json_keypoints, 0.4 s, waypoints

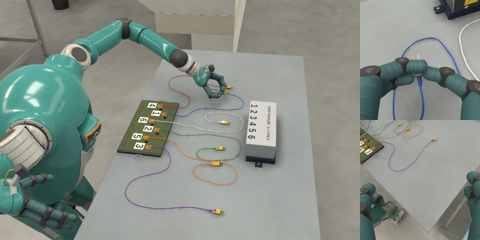R 186 -403 268, 63 43 -64, 54 -84 -3, 126, tips 0 -75 146, 12 74 147, -12 74 147. L 635 317 48, 76 -15 -63, -39 -89 -26, 2, tips 0 12 130, 12 1 128, -12 -15 132. Base. Camera 508 -937 923, -4 78 -63, 100 1 -5
{"right": {"points": [110.4, -455.1, 345.0, 147.0, -342.0, 270.2, 225.8, -465.0, 265.4], "thumb": [0.0, -74.9, 145.6], "index": [11.5, 73.6, 146.7], "middle": [-11.5, 73.6, 146.7]}, "left": {"points": [543.3, 334.8, 123.1, 630.6, 307.1, 44.8, 639.0, 326.4, 50.4], "thumb": [0.0, 11.7, 130.4], "index": [11.5, 0.7, 127.6], "middle": [-11.5, -15.0, 132.3]}, "base": [0.0, 0.0, 0.000]}

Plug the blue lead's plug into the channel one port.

{"right": {"points": [110.6, -455.3, 344.8, 147.2, -342.1, 270.0, 226.0, -465.1, 265.2]}, "left": {"points": [573.7, 269.6, 127.4, 661.8, 243.1, 49.8, 669.6, 260.8, 55.1], "thumb": [0.0, 5.1, 126.1], "index": [11.5, 0.4, 127.9], "middle": [-11.5, -2.7, 126.3]}, "base": [0.0, 0.1, 0.000]}
